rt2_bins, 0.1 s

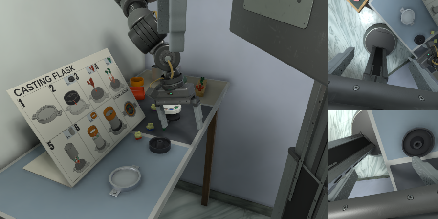R 236 -212 100, -19 17 -97, 76 -59 -25, 110. L 316 27 424, 0 0 -100, 0 -100 0, 110. Base. Camera 391 451 519, -13 -87 -48, -99 16 -1

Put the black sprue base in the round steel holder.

0 136 124 129 123 122 133 0 128 128 128 128 128 128 0 128 128 128
